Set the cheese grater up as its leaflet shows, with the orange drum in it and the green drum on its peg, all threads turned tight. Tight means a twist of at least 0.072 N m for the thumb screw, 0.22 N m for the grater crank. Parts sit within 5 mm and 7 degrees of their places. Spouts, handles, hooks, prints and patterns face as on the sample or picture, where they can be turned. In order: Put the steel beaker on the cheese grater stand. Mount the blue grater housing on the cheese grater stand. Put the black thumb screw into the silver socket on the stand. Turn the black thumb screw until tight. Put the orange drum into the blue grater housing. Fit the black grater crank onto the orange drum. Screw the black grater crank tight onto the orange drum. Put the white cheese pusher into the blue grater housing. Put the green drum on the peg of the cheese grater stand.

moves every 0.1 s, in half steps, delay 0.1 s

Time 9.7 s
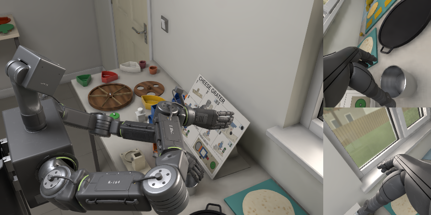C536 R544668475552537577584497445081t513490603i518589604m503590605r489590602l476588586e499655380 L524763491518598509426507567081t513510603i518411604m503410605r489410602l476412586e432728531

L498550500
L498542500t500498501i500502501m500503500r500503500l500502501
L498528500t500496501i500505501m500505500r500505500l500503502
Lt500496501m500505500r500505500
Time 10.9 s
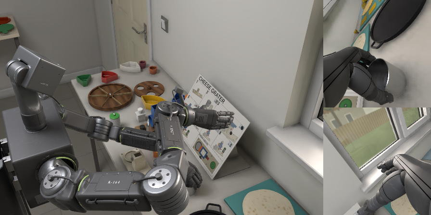C536 R545668475552537577584497445081t513490603i518589604m503590605r489590602l476588586e499655380 L524774491518598509427507568067t513501604i518421605m503422605r490423602l477420590e431731528

Lt500478500i500511501m500504500
Lt501473499i500514501m500506500
Lm500507500r500504500
Li499514500l500501500
R495498497t500502501i500498501m500497500r500497500l500498501 L496496501
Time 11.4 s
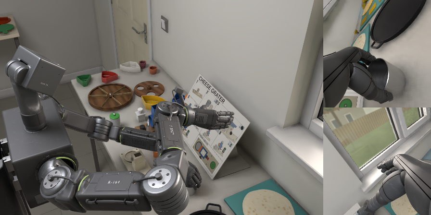C536 R544668475552537577584497445081t513490603i518589604m503590605r489590602l476588586e499655380 L524774491518598509427507568064t513498605i518422605m503422605r489426602l477425592e431731528

R491492481494496499500t500505501i500495501m500495500r500495500l500497502 L496480501
R484486458485494497500t500504501m500495500r500495500 L494456503
R477478427475488494500t500505500i500495500m500495500r500495500 L494426509500496500500
R470470402466484492500t500506501i500498500m500499500l500497502 L493400516500494500500
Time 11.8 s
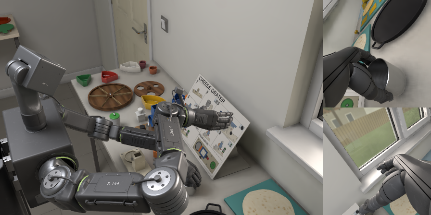C536 R544668472551539577584495447079t513494604i518584605m503585605r490585602l476585587e498655377 L524772491518598509427507568064t513499605i518422605m503422605r489427602l477426592e431730529

R466466382460482493500t500516502i500493502m500497501 L489376520500490500500
R463462375458480491500t500501500i500499500m500498500 L487364527500488500500
R462462371456480492500 L479360542500486500500
R460462369454478492500 L472366560500486500500t499475498e501446561
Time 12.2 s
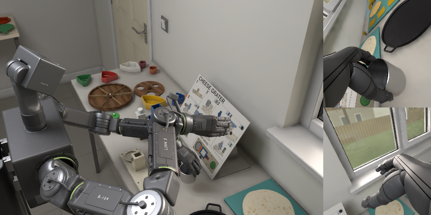C536 R539663455546552572588482456064t513504606i518579606m503582606r490582602l476583589e490657360 L523754493518598510424507565064t513499605i518422605m503422605r489427602l477426592e431726534

R460464369454478492500 L460388584500486500500e480440581
R458462369453478490500i500501500 L448414605500486500500e459432599
R458462369453478490500t500499500 L435446622500486500500e435444599
R458462369452478490500 L425470627500486502500
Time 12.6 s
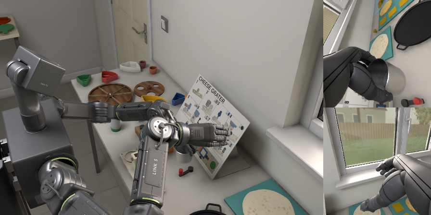C536 R534658434541566563591469473071t513498605i518581605m503581605r490582602l476582589e478664344 L518736504518598512419508559064t513499604i518422605m503422605r489427602l477426592e429718545

R460462369452478492500 L413486626500486502500
R461464373454478492500 L403494613500486502500
R466468390460482493500 L408498588500488500500
R472474412468484494500 L418500562500490500500
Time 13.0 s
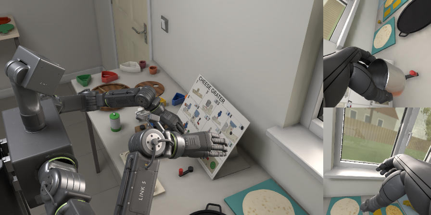C536 R528653413538578549591460493072t513497605i518582605m503581605r490582602l476582589e468674336 L506732524516598513415507552064t513499604i518422605m503422605r489427602l477426592e415713559

R477480429475488496500 L429500543
R483484438477490496500e473504487 L435502534500494502500e452492517
R480482435475490496500e460494483 L426502532500492502500e425484526
R474478415471488495500 L404504530500490502500
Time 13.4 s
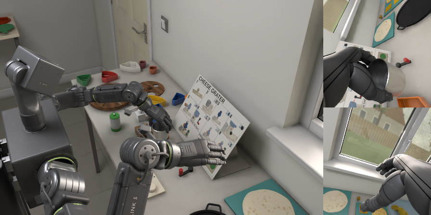C536 R524650400538584539590457506072t513497605i518582605m503581605r490582602l476582589e464677334 L494732532516598514413508548064t513499604i518422605m503422605r489427602l477426592e401712564

R465470399464484492500 L383510529498488500500
R462466391462482491500e422472473 L373532527498488500500e361464519
R463466397462482491500e421466478 L376558524500486500500e361462509
R470470414468486494500e434468483 L398592519500486502500
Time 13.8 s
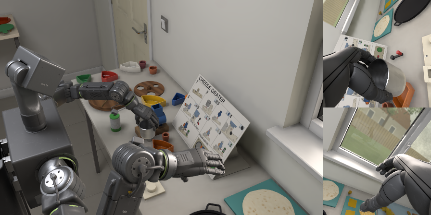C536 R521646385538588528588456520072t513497605i518582605m503581605r490582602l476582589e454676330 L478734537515598514410508543064t513499604i518422605m503422605r489427602l477426592e384707569

R478478437475490494500e452474490 L421616514500488502500
R489488461 L445626508500488502500
L458622506500490500500
L472600503500492500500
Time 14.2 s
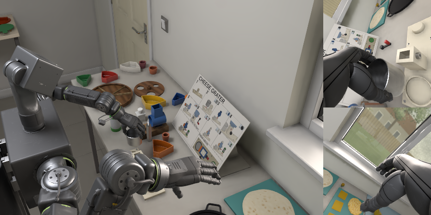C536 R517643373539591517584457532072t513497605i518582605m503581605r490582602l476582589e445671328 L465750539514598515407507536064t513499604i518422605m503422605r489427602l477426592e368705568

L482576499
L489546498
L494522499
hold
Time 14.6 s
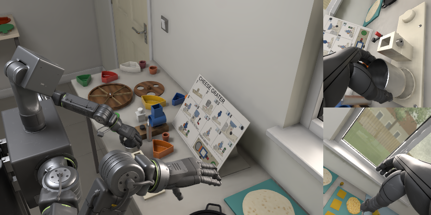C536 R517643372539591516584458533072t513497605i518582605m503581605r490582602l476582589e445671328 L461764540513598516406507533064t513499604i518422605m503422605r489427602l477426592e365708566

hold
R496498501
hold
L498500500
L500510498
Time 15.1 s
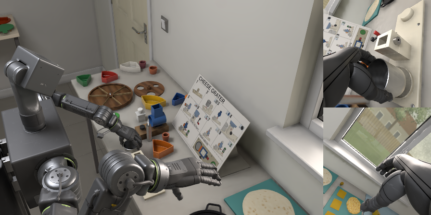C536 R517643372539591516584458533072t513497605i518582605m503581605r490582602l476582589e445671328 L461765540513598516406507533064t513499604i518422605m503422605r489427602l477426592e365709566

L500518498
L500522498
L500520498
L500518498
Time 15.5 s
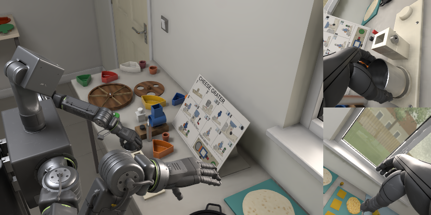C536 R517643373539591516584458533072t513497605i518582605m503581605r490582602l476582589e445671328 L461768540513598516406507533064t513499604i518422605m503422605r489427602l477426592e365710565

L498516498
hold
hold
L498502500
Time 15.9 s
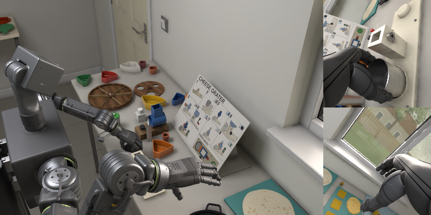C536 R517643373539591516584458533072t513497605i518582605m503581605r490582602l476582589e445671328 L461770539513598516406507533064t513499604i518422605m503422605r489427602l477426592e365712564

hold
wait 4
L500500500498500500500
hold
hold
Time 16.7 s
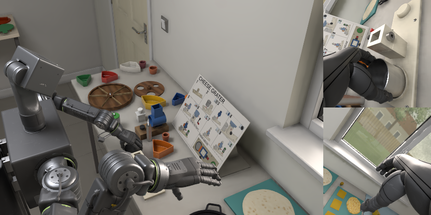C536 R517643372539591516584458533072t513497605i518582605m503581605r490582602l476582589e445671328 L461770539513598516406507533064t512499604i518422605m503422605r489427602l477426592e365712564

L498500500500500500500
hold
Lt501475498i498514500m501507499r502504500
hold
Lt501484500i499509501m501505500r501502500
Lt500496500i500502500m500501500r500501500
Lt500501500i501499500m500499500r499499500l500499500
Lt500501500i500499500m500498500r499498500l501500500
Lt500501500i500498500m500498500r500497500l500499500
Lt500502500i500497500m500497500r500497500l500498499
L498492498t500507500i500494500m500494500r500491500l499491497
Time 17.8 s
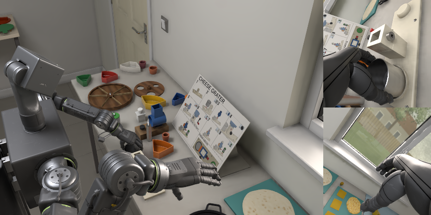C536 R517643372539591516584458533072t513497605i518582605m503581605r490582602l476582589e445671328 L461771539513598515406507533069t513501604i518420605m503420605r489424602l477425592e366712564

L498472498t500509499i500494500m500491500r500490500l500488494
L501450504500498500500i500494499m500493500
L509430517500492500500r500493500
L518416533500482500500t500493501i500505501m500505500r500505500l500506503
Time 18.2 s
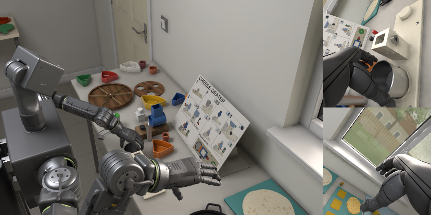C536 R517643373539591516584458533072t513497605i518582605m503581605r490582602l476582589e445671328 L462766540513598516406507533081t512510603i518412605m503411605r489414602l477414586e365711565

L530404554500470500500t500491501i500510500m500511500r500505500
L541400572500460500500i500508500r500509500
L553404588500454500500t500494500i500502499m500505500
L559418603502450500500t500497500i500500499m500502500
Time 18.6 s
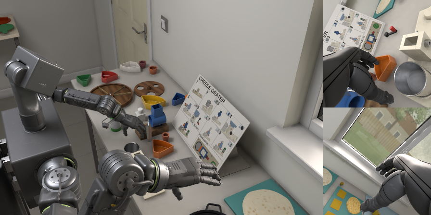C536 R517643372539591516584458533072t513497605i518582605m503581605r490582602l476582589e445671328 L467752548510598517402507517067t513501604i518423606m503421605r489420602l477420590e368707567

L565442614502448500500t500494501m500502500
L571462621502448500500t500499500m500501500
L574478627500450500500
L574486627502450500500
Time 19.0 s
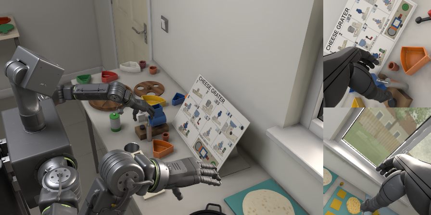C536 R517643373539591516584458533072t513497605i518582605m503581605r490582602l476582589e445671328 L477743566504598519401506490062t513497605i518423605m503423605r489421602l477421590e377709568

R498500498500498500500 L571490621502454500500
L563490611502458500500t500501500
R496498499 L551492590502466500500
L536492567504474499500
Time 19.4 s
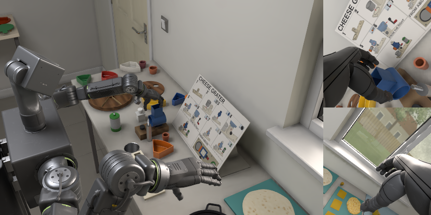C536 R517643372539591516584458534072t513497605i518582605m503581605r490582602l476582589e445671328 L488741585499598519406506466064t513499604i518423605m503422605r489421602l477421590e391713566

L521496539
hold
hold
hold
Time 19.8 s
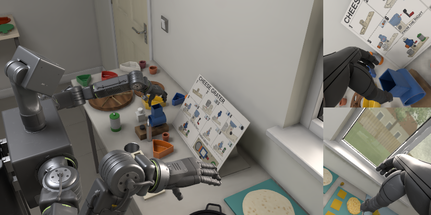C536 R517643372539591516584458534072t513497605i518582605m503581605r490582602l476582589e445671328 L492740591497598520410506458064t513499604i518423605m503422605r489421602l477421590e398713565

L498500502
R498500500
hold
L498504500
L496516501500498498500
L496530501
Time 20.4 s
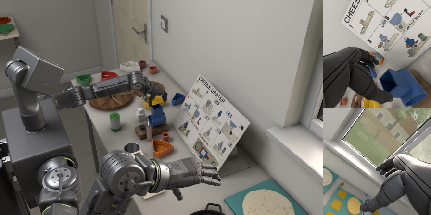C536 R517643372539591516584458534072t513497605i518582605m503581605r490582602l476582589e445671328 L492740592498598521410507458064t513499604i518423605m503422605r489421602l477421590e398713565

L496540501
L496544501
L494544501
L496540501t500496500i500504500m500504500r500503500l500509502
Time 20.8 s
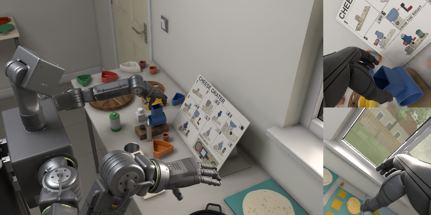C536 R517643372539591516584458534072t513497605i518582605m503581605r490582602l476582589e444671328 L492747592498598520410507457064t513499604i518423605m503422605r489421602l477421590e397715564

L496526499t500495500i500506500m500505500r500504500l500511502
Lt500495500m500505500r500504500
Lt500495500i500506500m500505500r500504500l500506500
L498500500t500495500i500505500m500505500r500505500l500505500
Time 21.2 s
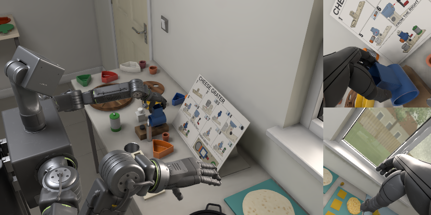C536 R517643372539591516584458534072t513497605i518582605m503581605r490582602l476582589e445671328 L491751592498598520410507457055t513495604i518428605m503427605r489425602l477431592e397716563

Lt500495500i500505500m500505500l500505500
Lt500495500i500505500m500505500r500505500l500506500
Lt500495500i500505500m500505500r500505500l500505500
Lt500501500i499500500m500505500r500505500l500505500
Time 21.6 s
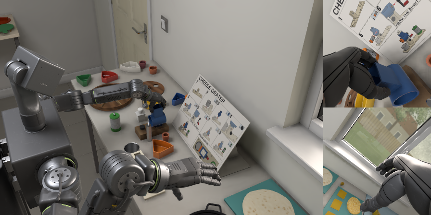C536 R517643372539591516584458534072t513497605i518582605m503581605r490582602l476582589e444671328 L491751592498598520410507457045t513490604i518433605m503433605r489431602l476438592e397716563

Lt501490499i500504499m500502499r500507500l500498500
Lt502475495i500511498m500505498
Lt503462489i500518496m500507498r501505499
Lt502462488i499519496m500509498r501506499
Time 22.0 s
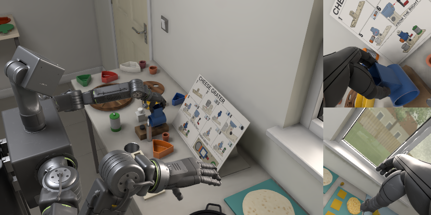C536 R517643372539591516584458534072t513497605i518582605m503581605r490582602l476582589e444671328 L491751592498598520410507457042t514489604i518435605m503434605r489435603l476437592e397716563

Lt502462487i499521495m500511497l500502500
hold
R499502504 L498494500i500522495
R506514521498496500500e494494499 L498476500
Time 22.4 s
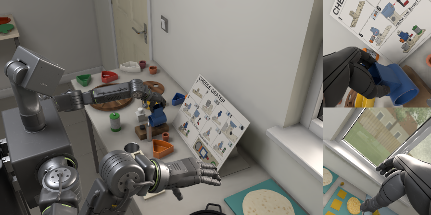C536 R517643372539591516584458534072t513497605i518582605m503581605r490582602l476582589e445671328 L491751592498598520410507457041t514487604i517434605m503434605r489435603l476439592e397716563

R516530542494492499500e490484500 L498456498
R526548566490486500500e486470501 L498440498500502500500
R534564585488480500500e494466503 L495430497500506500500
R540574598488476500500e522474508 L495422495498516500500
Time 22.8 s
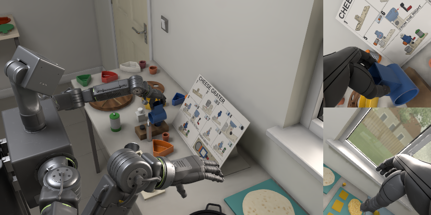C536 R520648379538591514582459539072t513497605i518582605m503581605r490582602l476582589e443669328 L491745591498598520410507457041t514487604i517434605m503434605r489435603l476439592e397715564

R544582608487474498500 L492410489500526500500t500463488
R547584613487474498500 L493398485500536500500
R547586615487474498500 L490388479500544500500e488446524
R547586615487474498500 L487386472500550498500e483436528
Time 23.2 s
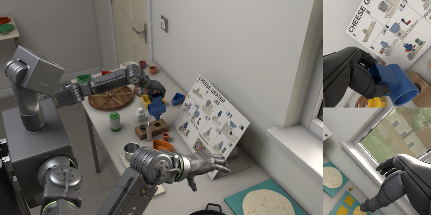C536 R527660396537592513576463553072t513497605i518582605m503581605r490582602l476582589e449666329 L491731590501598520405507470041t513488604i517434605m503434605r489435603l476439592e396710566

R547586613487472498500 L483392460500554500500e479426528
R545584614486472499500 L478408447498554500500e478432524
R545584614486474499500 L474426434498554500500e477446518
R545586616486474499500 L469448418498554500500e468458514
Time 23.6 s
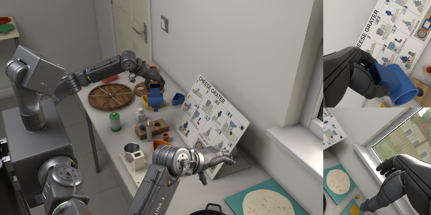C536 R535674414535593511567467566072t513497605i518582605m503581605r490582602l476582589e466673335 L489715584507598520400507498041t513488605i517435605m503434605r489435603l476439592e393699571

R547586615486474499500 L464464405498554500500e467470510
R545584614486474499500e593562589 L460480391498554500500
R545584614486474499500e584556593 L457490384498554500500
R545584614486474499500 L456496378498554500500
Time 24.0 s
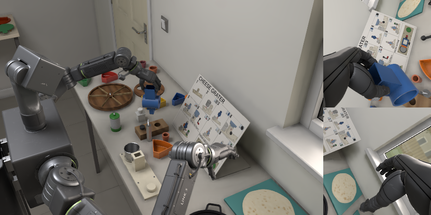C536 R543687431534594508557473577072t513497605i518582605m503581605r490582602l476582589e483684347 L484709569512598517404507527041t513488605i517435605m503434605r489435603l476439592e388694573

R547584613486474499500 L455498376498556500500
R547584613486474499500 L456500378498556500500
R547586613486474499500 L456500378498554500500
R547586613486474499500 L455502376498554500500
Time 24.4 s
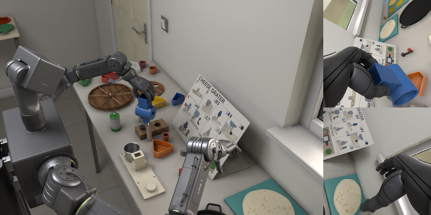C536 R550701449533594505546479587072t513497605i518582605m503581605r490582602l476582589e494692363 L478709550516598513416507553041t513488605i517435605m503434605r489435603l476439592e385694573

R547586613487474498500 L456506380498554500500
R547584613487474496500 L460520389498554500500
R547582611487474496500 L466540402498554502500
R546578606487476498500 L472564422498552502500
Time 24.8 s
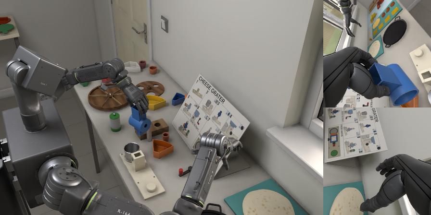C536 R558714467532595503533486593072t513497605i518582605m503581605r490582602l476582589e501697380 L472711532519598508434507575041t513488605i517435605m503434605r489435603l476439592e385695572

R539572594487478498500 L479576441498546500500t500463487m502511498
R532558576489484498500 L485576462498534500500
R524540555493488497500 L490564477498522500500
R514522530 L494542487
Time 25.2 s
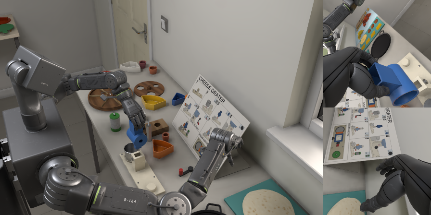C536 R564726482532595500522492597072t513497605i518582605m503581605r490582602l476582589e504700398 L469722523520598503453507588041t512488604i517435605m504434605r489434603l476439592e386701571

hold
L497506494
R500500498
hold
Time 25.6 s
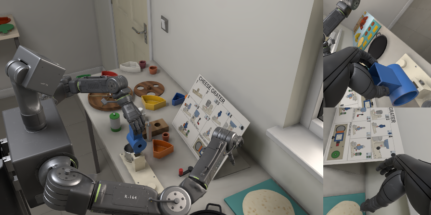C536 R566728485533594500520493598072t513497605i518582605m503581605r490582602l476582589e504700404 L469726522520598502456507590041t512488604i517435605m504434605r490434603l476439592e386703570

hold
Lt503463487m500511497r500507498
hold
R497496496
R497496494 L499496496
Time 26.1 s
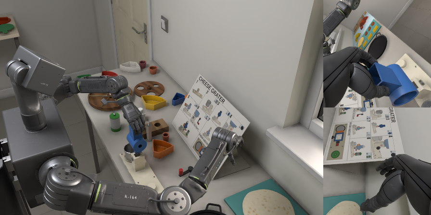C536 R566728485533594500520493598072t513497605i518582605m503581605r490582602l476582589e504700404 L469726522519598502456507590041t512488604i517435605m504434605r489434602l476439592e386703570

hold
hold
hold
L497508496502502502500
L497514496502504502500
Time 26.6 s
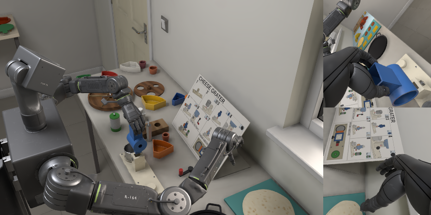C536 R566728485533594500520493598072t513497605i518582605m503581605r490582602l476582589e504700403 L469726522519598502456507590041t512488604i517435605m504434605r489434602l476439592e386703570

L497520496
L499518496
L500518498500502502500
L498516498t503463487r500505499
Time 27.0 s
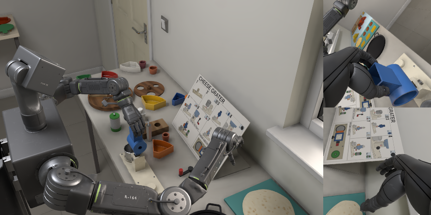C536 R566728485533594500520493598072t513497605i518582605m503581605r490582602l476582589e504700403 L469728522519598502458506591041t512488604i517435605m504434605r489434602l476439592e387704570

L498522498
L498528498
L498532498e496504499
L498532498
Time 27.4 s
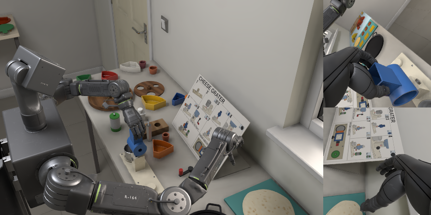C536 R566728485533594500520493598072t513497605i518582605m503581605r490582602l476582589e504700403 L469732522518598502458506591041t513488604i517435605m504434605r489434602l476439592e386705570

L497524496
hold
hold
L498500498
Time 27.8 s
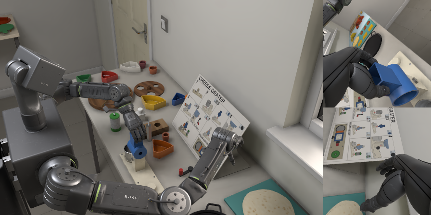C536 R566728485533594500520493598072t513497605i518582605m503581605r490582602l476582589e504700403 L469736522518598502458506591041t513488604i517435605m504434605r489434602l476439592e385705569

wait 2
Lt501480496i500511498m500506499r500503500
Lt500501500i500501500m500501500r500501500
Li500499500m500499500r500499500l500499500
Lt500501500i500498500m500498500r500498500l500498500
Lt500501500i500497500m500497500r500497500l500497500
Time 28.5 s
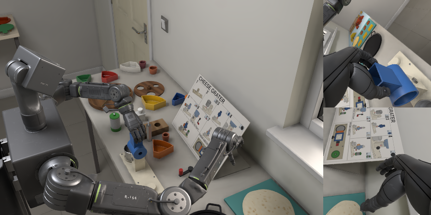C536 R566728485533594500520493598072t513497605i518582605m503581605r490582602l476582589e504700403 L469736522518598502458506591044t513491605i517434605m504434605r489434602l476439592e385705569

L500496498i500497500m500497500r500497500l500496500
L500478498t500508499i500492500m500492500r500492500l500488500
L500454498t500509500i500489500m500489500r500489500l500485499
L498432502500494500500t500507500i500492500m500492500r501492500
